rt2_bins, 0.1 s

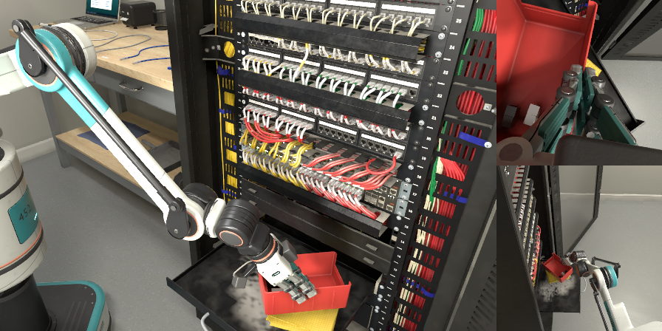R 857 -309 120, 57 3 -82, 5 -100 0, 2. Camera 690 -920 810, 6 86 -51, 100 -8 0

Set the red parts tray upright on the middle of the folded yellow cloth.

0 129 126 122 128 127 125 254
